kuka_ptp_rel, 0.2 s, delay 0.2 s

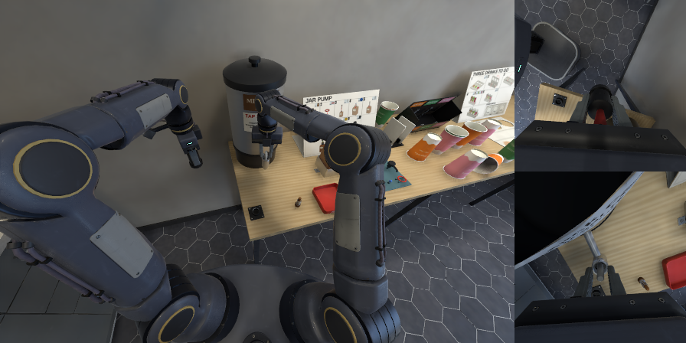R joints -23 52 7 57 -24 82 34, 566 -1 174, 0 0 -100, 0 -100 0, 26. L joints -35 18 -37 87 -9 78 124, 455 248 247, 0 0 -100, 84 54 0, 36. Torso joints 512. Base. Camera 50 5 672, 64 4 -77, 6 -100 0

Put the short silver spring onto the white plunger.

R: PTP_REL {A1 0.30, A2 -4.49, A3 0.09, A4 3.11, A5 0.51, A6 1.36, A7 -0.38}
R: GRIP(33.6)
L: GRIP(26.6)
